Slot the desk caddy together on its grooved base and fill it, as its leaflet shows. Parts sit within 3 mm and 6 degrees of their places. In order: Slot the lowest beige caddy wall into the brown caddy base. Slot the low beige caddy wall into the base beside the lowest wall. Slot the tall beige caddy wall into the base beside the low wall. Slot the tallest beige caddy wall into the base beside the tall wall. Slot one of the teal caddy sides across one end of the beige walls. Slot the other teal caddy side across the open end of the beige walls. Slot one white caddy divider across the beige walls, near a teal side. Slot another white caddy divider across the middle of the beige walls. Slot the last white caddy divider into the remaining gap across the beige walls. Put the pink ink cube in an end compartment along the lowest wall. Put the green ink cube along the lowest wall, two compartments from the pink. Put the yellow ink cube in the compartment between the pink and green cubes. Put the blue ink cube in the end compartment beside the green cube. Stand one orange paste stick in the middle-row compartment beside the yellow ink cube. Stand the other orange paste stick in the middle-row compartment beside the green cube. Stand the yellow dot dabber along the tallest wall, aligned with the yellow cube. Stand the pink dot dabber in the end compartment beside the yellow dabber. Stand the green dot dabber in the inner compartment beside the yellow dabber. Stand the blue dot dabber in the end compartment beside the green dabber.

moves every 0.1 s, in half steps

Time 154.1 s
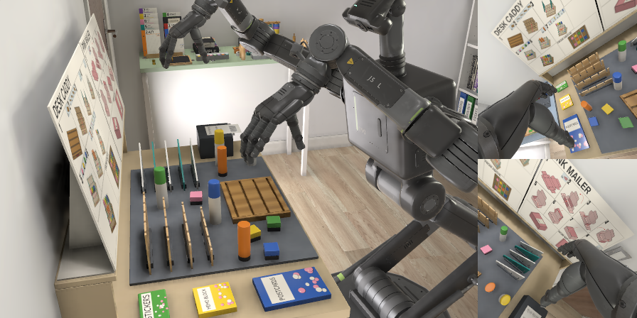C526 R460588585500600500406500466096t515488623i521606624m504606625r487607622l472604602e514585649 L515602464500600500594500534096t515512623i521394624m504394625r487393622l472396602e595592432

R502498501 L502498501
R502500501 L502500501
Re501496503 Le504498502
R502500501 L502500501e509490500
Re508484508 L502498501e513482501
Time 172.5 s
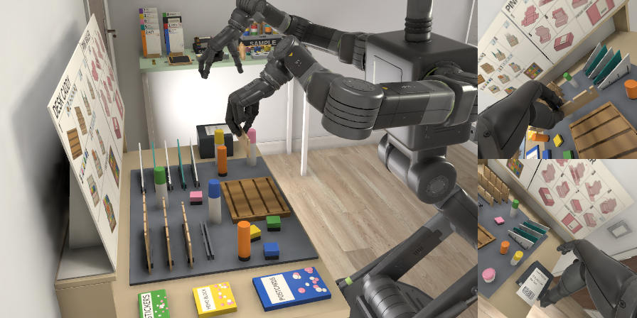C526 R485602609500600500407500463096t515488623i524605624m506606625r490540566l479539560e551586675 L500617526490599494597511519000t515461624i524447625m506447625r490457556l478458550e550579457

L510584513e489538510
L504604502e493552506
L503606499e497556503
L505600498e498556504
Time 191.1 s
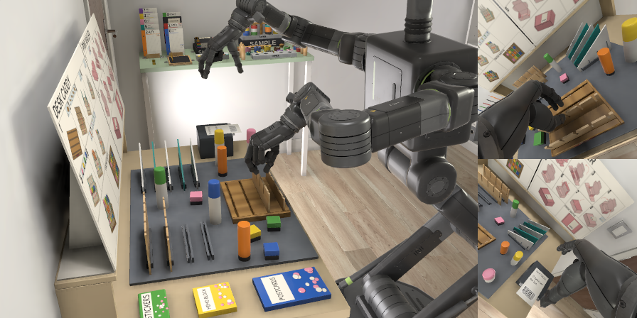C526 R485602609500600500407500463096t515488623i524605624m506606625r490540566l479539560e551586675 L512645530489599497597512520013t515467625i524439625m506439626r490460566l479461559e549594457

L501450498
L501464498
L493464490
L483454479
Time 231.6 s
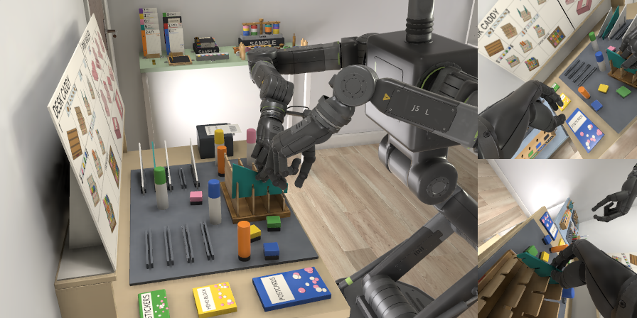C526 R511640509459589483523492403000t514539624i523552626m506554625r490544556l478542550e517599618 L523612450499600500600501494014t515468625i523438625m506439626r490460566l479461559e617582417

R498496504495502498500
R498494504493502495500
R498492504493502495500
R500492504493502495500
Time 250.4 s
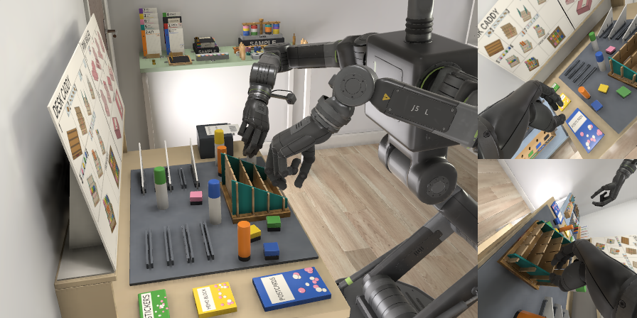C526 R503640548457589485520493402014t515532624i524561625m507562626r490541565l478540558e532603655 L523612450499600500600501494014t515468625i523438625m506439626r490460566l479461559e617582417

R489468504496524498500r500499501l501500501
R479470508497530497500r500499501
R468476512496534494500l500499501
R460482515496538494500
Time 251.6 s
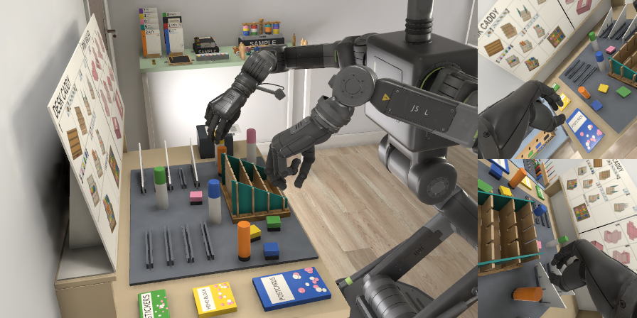C526 R482634556465593508445487417014t515532624i524561625m507562626r490540566l478539559e528603649 L523612450500600500600500494014t515468625i523438625m506439626r490460566l479461559e617582417

R463498514496540494500
R460498515496540494500
R460498515496542494500
R458500516495542496500
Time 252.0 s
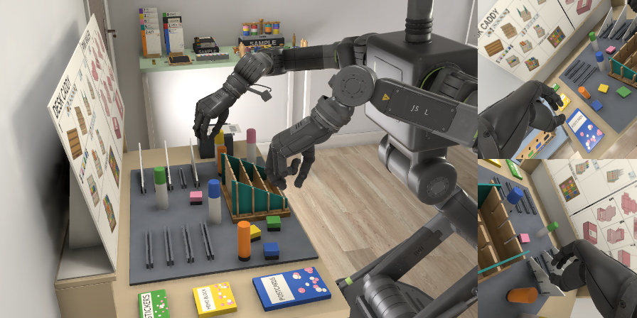C526 R474634559473595514424488436014t515532624i524561625m507562626r490540566l478539559e526604644 L523612450500600500600501494014t515468625i523438625m506439626r490460566l479461559e617582417

R458504516495540496500
R457508518496540494500
R460516517496540494500
R465522515495538496500
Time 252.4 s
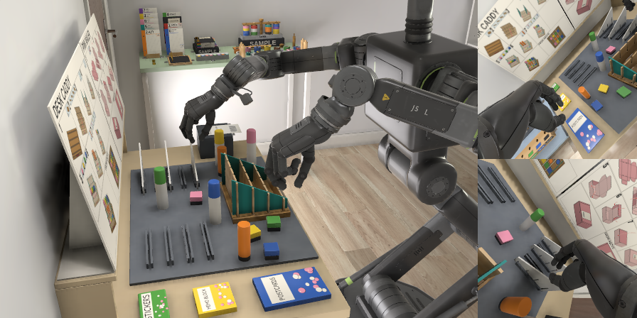C526 R466637562481597517409490460014t515532624i524561625m507562626r490540566l478539559e523605638 L522612450500600500600500494014t515468625i523438625m506439626r490460566l479461559e617582417

R478524510497528497500e494506478
R490522507499520497500e496504485
R498530504499518497500e498510486
R501540503498518499500
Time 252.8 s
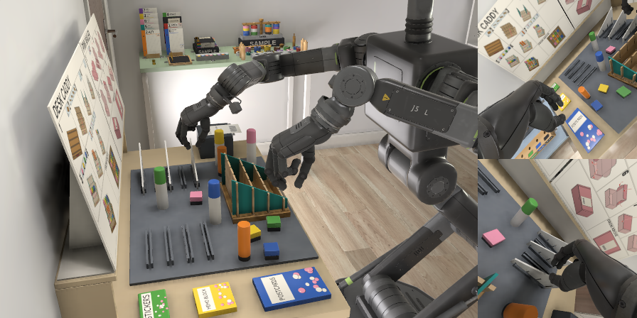C526 R464643563486597518404491475014t515532624i524561625m507562626r490540566l478539559e522607635 L523612450500600500600500494014t515468625i523438625m506439626r490460566l479461559e617582417

R501538503498512499500
R502530501
R502516501
hold
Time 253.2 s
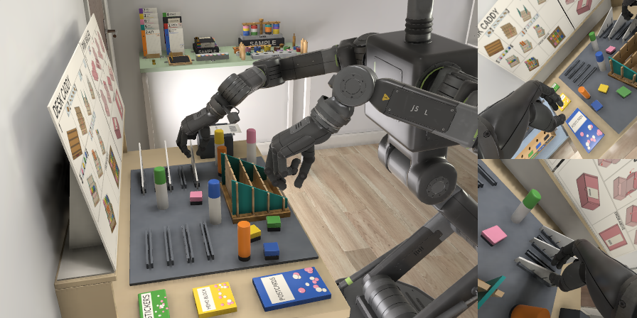C526 R464649563487597518403491478014t515532624i524561625m507562626r490540566l478539559e523610633 L522612450500600500600500494014t515468625i523438625m506439626r490460566l479461559e617582417

hold
R501500503
R501510503
R501522503
R501528503
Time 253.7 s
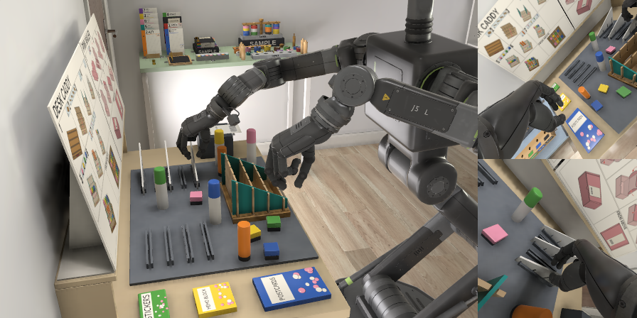C526 R464651563487597518403491478014t515532624i524561625m507562626r490540566l478539559e523611633 L523612450500600500600501494014t515468625i523438625m506439626r490460566l479461559e617582417

R501526503t500502500i500497500m500497500
R501518503t500505500i500495500m500494500
R501510503i500495500
Rt500504500i500495500m500494500
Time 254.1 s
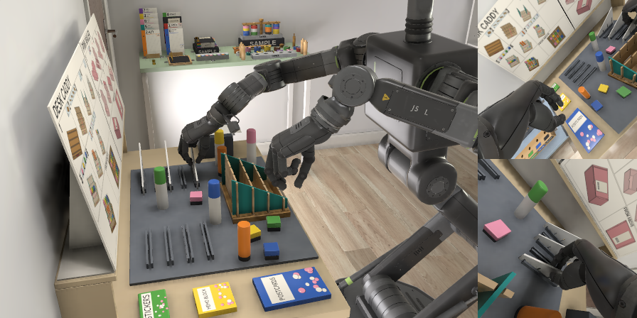C526 R464655563487597518403491478006t515536624i524557625m507557626r490540566l478539559e524613633 L522612450500600500600500494014t515468625i523438625m506439626r490460566l479461559e617582417

R502500501t500504500i500495500m500494500
Rt500504500i500495500
Rt500504498i500498499m499498498
Rt501510496i499496498m499496497r500500498l501500498
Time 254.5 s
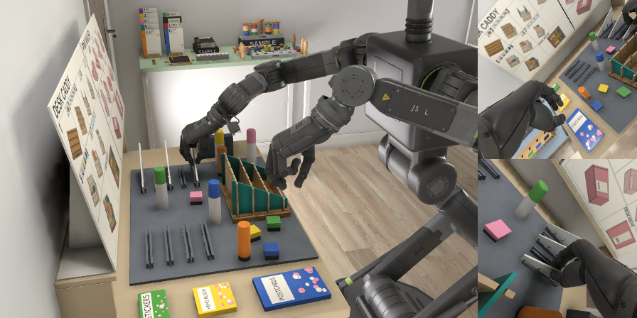C526 R464655563487597518403491478001t515537625i524553626m507553626r490540566l478539559e524613633 L523612450499600500600501494014t515468625i523438625m506439626r490460566l479461559e617582417

Rt502516493i498494496m499493495r500500497
Rt502516494i498493497m499492496r500500497l501501497
Rt502516494r500500497
Rr500500497l501500498
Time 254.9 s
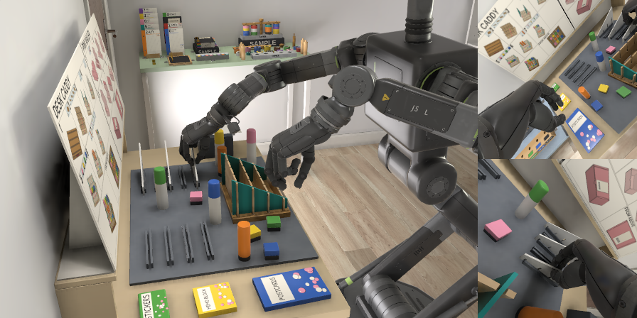C526 R464655563487597518403491478000t515539624i524553625m506553625r490540563l479540556e524614633 L522612450500600500600500494014t515468625i523438625m506439626r490460566l479461559e617582417

Ri498492497r500500497l500500498
Rr500500497l500500498
R501496503
R501494503r500501497l500501498
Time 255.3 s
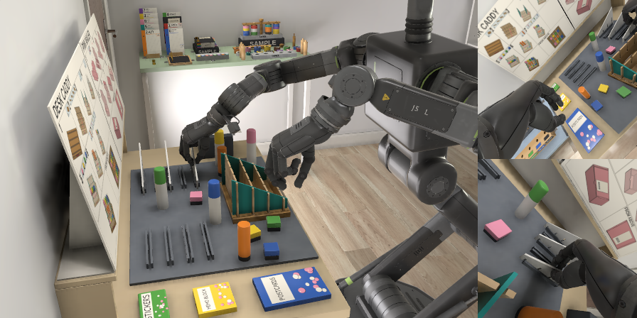C526 R464655563487597518403491478000t515539624i524553625m505553625r490540559l479540554e524614633 L522612450500600500600500494014t515468625i523438625m506439626r490460566l479461559e617582417

R501486503
R501474503
R501458503500498500500r500501499l500501499
R501444503500494500500e493470506
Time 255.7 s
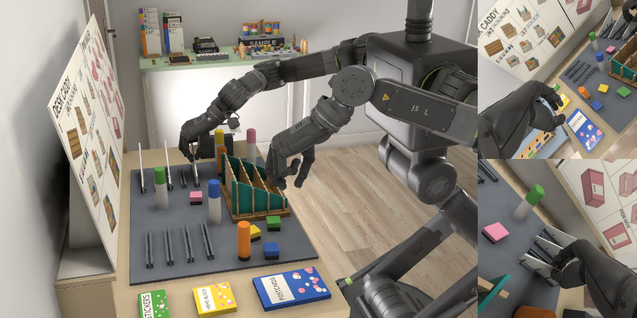C526 R464651563487597518403491478000t515539624i524553625m505553625r490541557l478541552e523612633 L522612450500600500600500494014t515468625i523438625m506439626r490460566l479461559e617582417

R502430501500486500500e494462513
R504420502500474500500m500492496r499501499e497458521
R503416503500464500500
R502420505500460500500
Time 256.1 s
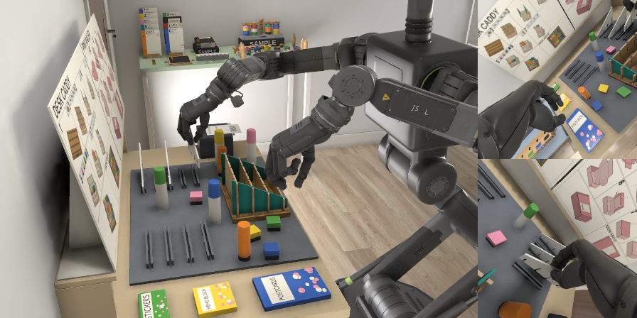C526 R464636563484597516408491463000t515539624i524553625m506553625r490542556l478542551e523604637 L523612450500600500600500494014t515468625i523438625m506439626r490460566l479461559e617582417

R503428503500460500500
R504432502500462500500
R506434501498462499500
R512436499498460499500
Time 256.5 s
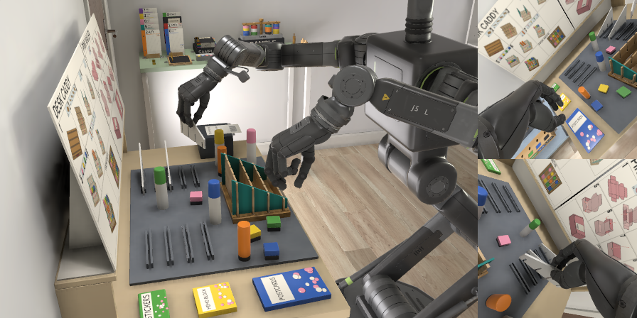C526 R464623563481597512421491440000t515539624i524553625m506553625r490542556l478542551e523598641 L522612450500600500600500494014t515468625i523438625m506439626r490460566l479461559e617582417

R520442494500460500500
R526448490500460500500
R533458484500462500500
R541466481498462499500e500486504
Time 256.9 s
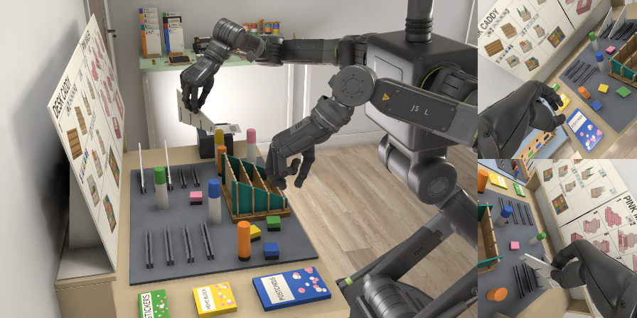C526 R468613560478597506440491421000t515539624i524553625m506553625r490542556l478542551e524595643 L523612450500600500600500494014t515468625i523438625m506439626r490460566l479461559e617582417

R547476477500460500500e502490505
R550484476500460500500
R551490474500460500500
R553496475499462497500
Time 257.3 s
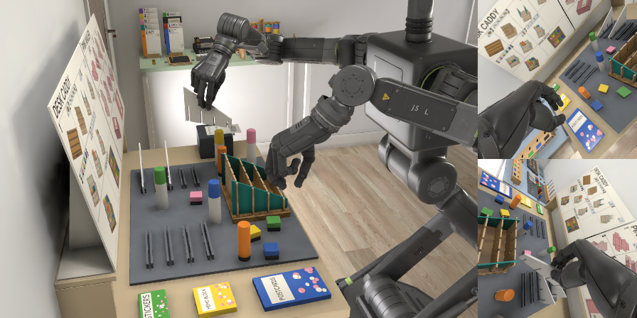C526 R478610555477597500463491407000t515539624i524553625m506553625r490542556l478542551e524594644 L523612450500600500600500494014t515468625i523438625m506439626r490460566l479461559e617582417

R553498473499462497500
R556498472500460500500
R556498472500460500500
R559498471500460500500
